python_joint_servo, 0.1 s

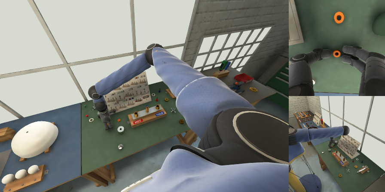R joints 84 26 -115 100 -64 -10 -5, 694 -80 3, 0 1 -100, -98 21 0, 26, tips 0 -25 158, 15 24 160, -15 23 160. Torso joints 868. Base. Camera 125 -51 836, 58 -40 -71, -57 -82 0
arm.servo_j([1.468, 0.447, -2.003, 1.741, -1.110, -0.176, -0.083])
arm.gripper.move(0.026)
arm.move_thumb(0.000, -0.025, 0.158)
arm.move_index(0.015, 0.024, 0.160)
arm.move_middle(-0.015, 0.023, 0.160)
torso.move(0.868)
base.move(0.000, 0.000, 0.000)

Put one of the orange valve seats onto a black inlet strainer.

arm.servo_j([1.474, 0.450, -2.000, 1.749, -1.114, -0.175, -0.079])
arm.gripper.move(0.017)
arm.move_thumb(0.000, -0.020, 0.158)
arm.move_index(0.015, 0.019, 0.160)
arm.move_middle(-0.015, 0.019, 0.160)
